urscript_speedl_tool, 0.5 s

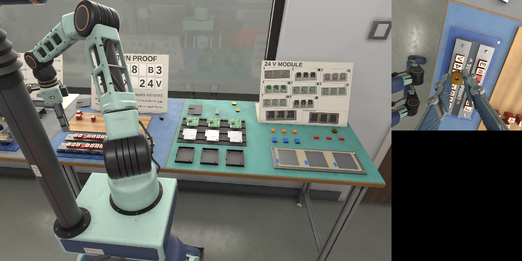R -543 609 886, 1 100 0, -39 0 92, 22. Base. Camera 746, -1 59 81, 100 2 0

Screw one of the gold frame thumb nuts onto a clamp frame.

speedl(in_tool([0.069, 0.047, 0.119, 0.00, 0.00, -0.08]), a=5)
rq_move(232)
set_base([0.000, 0.000, 0.000])
